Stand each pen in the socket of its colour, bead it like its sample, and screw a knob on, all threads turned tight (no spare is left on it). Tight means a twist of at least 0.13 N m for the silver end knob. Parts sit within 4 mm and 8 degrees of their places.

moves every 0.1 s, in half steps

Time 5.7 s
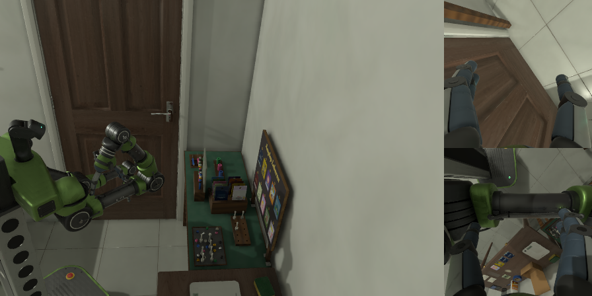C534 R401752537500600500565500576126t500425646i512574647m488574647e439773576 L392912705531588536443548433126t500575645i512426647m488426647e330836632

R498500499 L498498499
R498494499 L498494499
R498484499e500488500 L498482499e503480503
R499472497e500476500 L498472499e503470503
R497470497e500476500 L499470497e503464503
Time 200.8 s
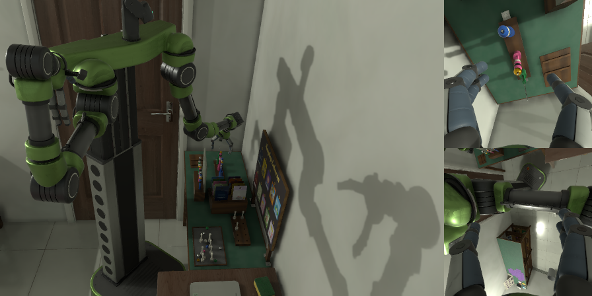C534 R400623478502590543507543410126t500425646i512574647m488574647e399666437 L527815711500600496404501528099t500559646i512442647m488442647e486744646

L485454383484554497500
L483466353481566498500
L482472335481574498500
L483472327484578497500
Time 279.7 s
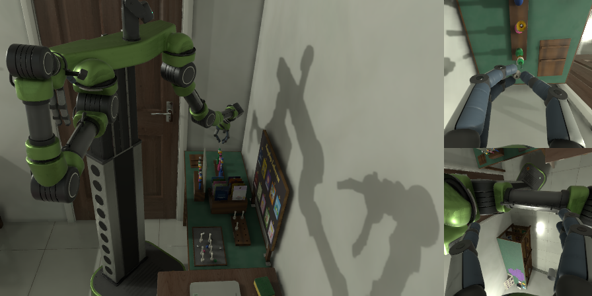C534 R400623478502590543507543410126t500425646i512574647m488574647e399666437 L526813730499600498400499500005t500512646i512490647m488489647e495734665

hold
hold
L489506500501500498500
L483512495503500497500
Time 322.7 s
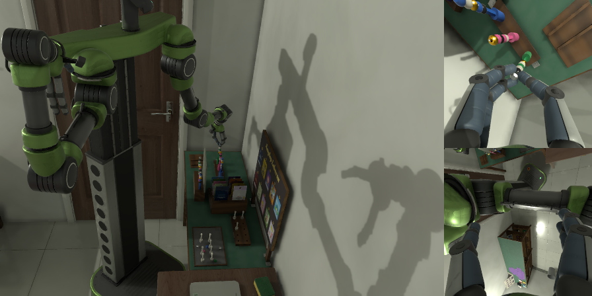C534 R400615478502590543507543410126t500425646i512574647m488574647e399657437 L524818730518597482431525568000t500508645i512489647m488494646e485731658

L504500506502654501500
L505500504502654501500
L505500504503638499500
L505498504503612499500
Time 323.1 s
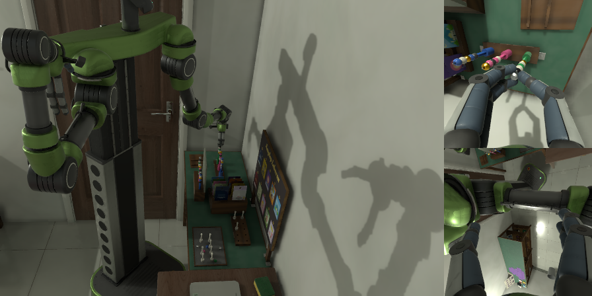C534 R400614478502590543507543410126t500425646i512574647m488574647e399657437 L525818730500597475501525597000t500507645i512489647m488493646e484732656

L503498503503576499500
hold
L499500502500520500500
hold
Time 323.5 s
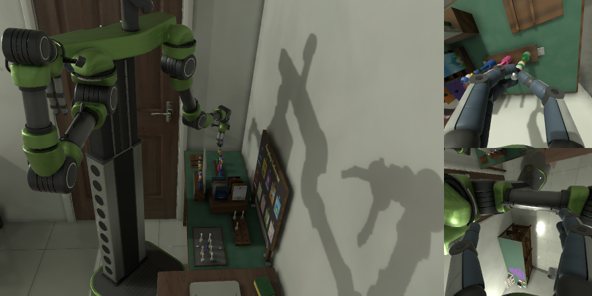C534 R400615478502590543507543410126t500425646i512574647m488574647e399657437 L526818730493597477525524594000t500507645i512489647m488494646e484733656

hold
hold
hold
L496498500500480500500t500496498i500504498m500502499
L495498502501458498500t500499500i500501500m500501500
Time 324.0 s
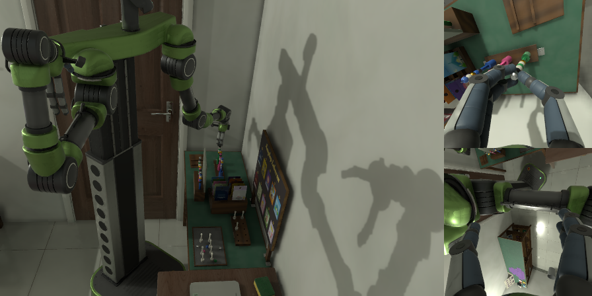C534 R400615478502590543507543410126t500425646i512574647m488574647e399657437 L525818730494597476521524595000t500508645i512488647m488493646e484732656

L491498501501420498500t500502500i500499500m500498500
L491498501501386498500t500503500i500497500m500497500
L490500498500362500500t500504500i500496500m500496500
L490500498500352500500t500508500i500493499m500492500
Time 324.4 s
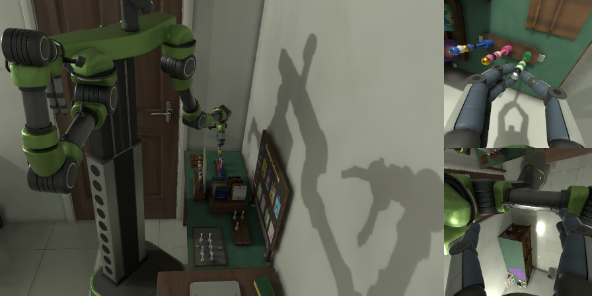C534 R399615478502590543507543410126t500425646i512574647m488574647e399657437 L525818729509597477465525590007t500512645i512485647m488490646e484733656

L490500498502348501500t500507500m500492500
L490500498502346501500i500498500m500495501
L493500497499346502500i500502500
L493498495499346502500
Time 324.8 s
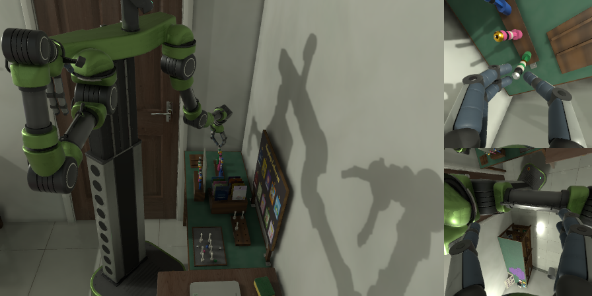C534 R400615478502590543507543410126t500425646i512574647m488574647e399657437 L524818729523597491410525535018t500518645i512482647m488483647e485732657

L496498494499346502500
L497500492499346502500
L499500493500346500500
L501500494500346500500
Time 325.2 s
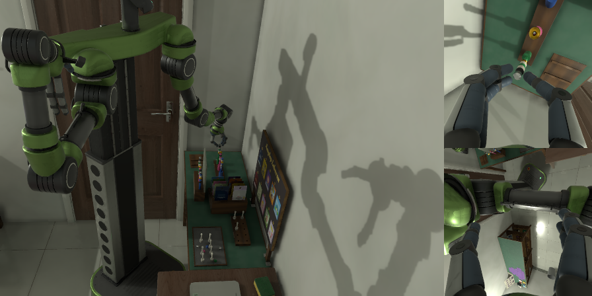C534 R400615478502590543507543410126t500425646i512574647m488574647e399657437 L524818728522597512413525457017t500518645i512483647m488483647e486731659

L503500493498346499500
L505500493497346501500
L506500496497346501500
L505498498497346501500
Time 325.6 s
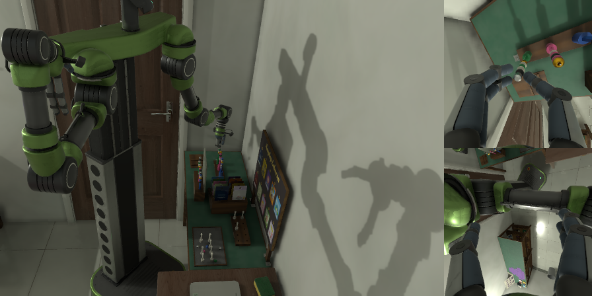C534 R400615478502590543507543410126t500425646i512574647m488574647e399657437 L525818727506597524474525407017t500518645i512484647m488483647e486730660

L506498501498346499500
L506498501499346497500
L506500502499346497500
L506500502498346499500
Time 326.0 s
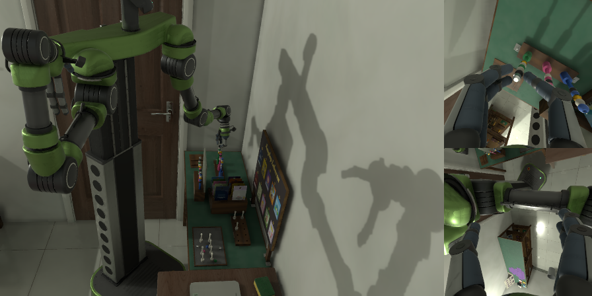C534 R400615478502590543507543410126t500425646i512574647m488574647e399657437 L526818728486597521552525418017t500518645i512484647m488483647e485731660

L506500507498346499500
L505500509499346497500
L502500510501346498500
L501500509501346498500
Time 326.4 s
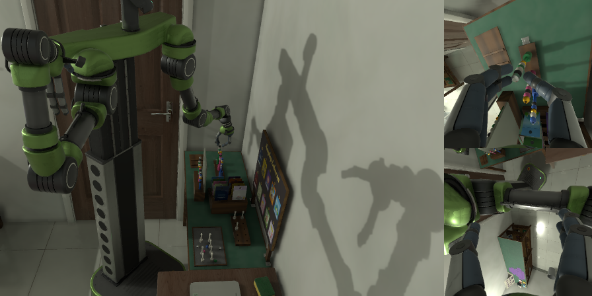C534 R400615478502590543507543410126t500425646i512574647m488574647e399657437 L526818729475597504596525484017t500518645i512484647m488483647e484731658

L498500510501348498500
L499498508501352498500
L499498508501374498500
L499498506501404498500
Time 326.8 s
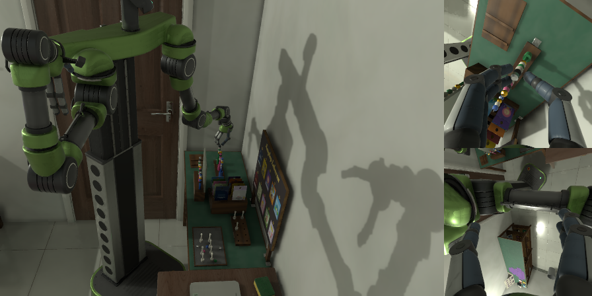C534 R400615478502590543507543410126t500425646i512574647m488574647e399657437 L526818729480597486580525555017t500518645i512484647m488483647e483732657

L500500504501442498500
hold
L499500502
hold
